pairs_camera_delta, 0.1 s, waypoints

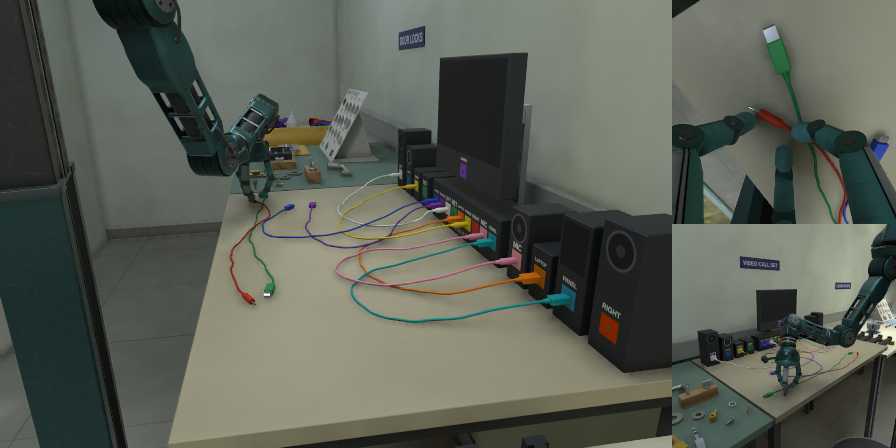R -227 -85 1371, 3 95 30, 69 20 -70, 33, tips 0 -40 152, 15 9 152, -14 8 153. Base. Camera 1210, -3 -95 -30

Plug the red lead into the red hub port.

position x=-1 y=+3 z=+5 rotation rx=+0.8 ry=+1.8 rz=+1.0 grip=-1 thumb thumb_x=+0 thumb_y=+0 thumb_z=+0 index index_x=+0 index_y=+0 index_z=+0 middle middle_x=+0 middle_y=+0 middle_z=+0 | base forward=+0 left=+0 turn_left=+0.0
